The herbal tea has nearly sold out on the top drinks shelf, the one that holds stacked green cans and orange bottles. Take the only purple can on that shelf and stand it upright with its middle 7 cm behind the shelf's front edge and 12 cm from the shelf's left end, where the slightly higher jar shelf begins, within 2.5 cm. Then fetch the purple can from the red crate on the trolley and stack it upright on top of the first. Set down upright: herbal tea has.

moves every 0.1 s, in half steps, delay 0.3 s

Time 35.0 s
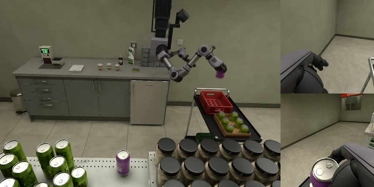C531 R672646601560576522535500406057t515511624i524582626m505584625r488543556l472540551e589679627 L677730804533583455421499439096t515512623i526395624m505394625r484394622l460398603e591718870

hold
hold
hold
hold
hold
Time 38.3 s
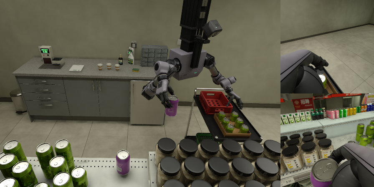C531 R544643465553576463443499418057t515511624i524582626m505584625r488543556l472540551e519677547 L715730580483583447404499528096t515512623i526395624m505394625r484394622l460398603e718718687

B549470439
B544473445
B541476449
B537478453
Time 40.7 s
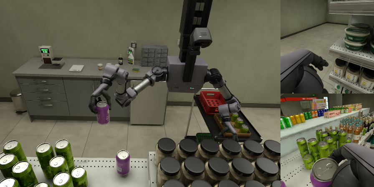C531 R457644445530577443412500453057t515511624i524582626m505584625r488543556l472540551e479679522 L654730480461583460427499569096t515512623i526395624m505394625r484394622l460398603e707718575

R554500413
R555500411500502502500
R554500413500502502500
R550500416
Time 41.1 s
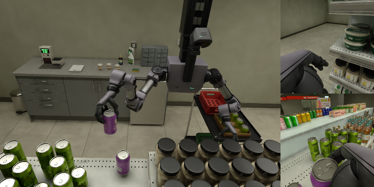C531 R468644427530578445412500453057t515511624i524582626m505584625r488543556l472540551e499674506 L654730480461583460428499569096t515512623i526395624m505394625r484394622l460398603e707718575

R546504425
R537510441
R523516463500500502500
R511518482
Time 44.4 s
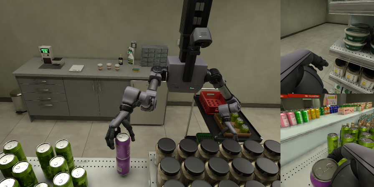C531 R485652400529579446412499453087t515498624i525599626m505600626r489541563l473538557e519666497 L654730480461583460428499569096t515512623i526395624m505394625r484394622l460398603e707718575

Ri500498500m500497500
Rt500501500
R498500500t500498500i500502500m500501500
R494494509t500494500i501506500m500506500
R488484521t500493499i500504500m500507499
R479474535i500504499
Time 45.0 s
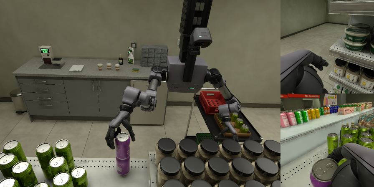C531 R485652400529579446412499453085t515497624i525596626m505597626r489540566l473538560e519666497 L654730480461583460428499569096t515512623i526395624m505394625r484394622l460398603e707718575

R471466549m500502500
R461460567t500499500
R453460581500500500500i500501500
R447464590
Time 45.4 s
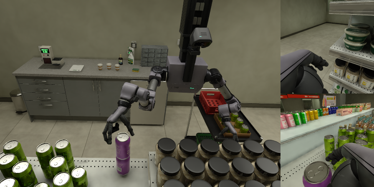C531 R482648405529579445412499453096t515490623i526602625m505604625r489540566l473538560e517666498 L654730480461583460428499569096t515512623i526395624m505394625r484394622l460398603e707718575

R450472584
R459478570
R470484553
R485492528
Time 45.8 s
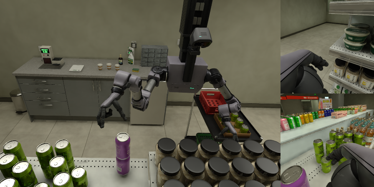C531 R471640423528578445412499453096t515489623i526604625m505604626r489540566l473538560e506669502 L654730480461583460428499569096t515512623i526395624m505394625r484394622l460398603e707718575

R494496509
hold
hold
hold
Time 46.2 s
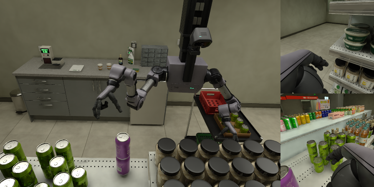C531 R466638432528579445412499453096t515489624i526604625m505604626r489540566l473538560e497670506 L654730480461583460428499569096t515512623i526395624m505394625r484394622l460398603e707718575

hold
hold
hold
hold
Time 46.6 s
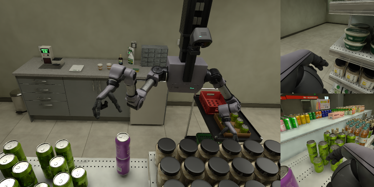C531 R466637432528579445412499453096t515489624i526604625m505604626r489540566l473538560e497670506 L654730480461583460428499569096t515512623i526395624m505394625r484394622l460398603e707718575

hold
hold
hold
hold
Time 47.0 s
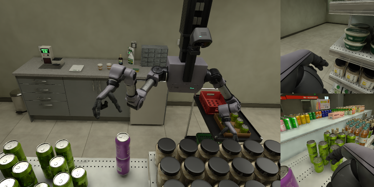C531 R466637432528579445412499453096t515489624i526604625m505604626r489540566l473538560e497670506 L654730480461583460428499569096t515512623i526395624m505394625r484394622l460398603e707718575

done
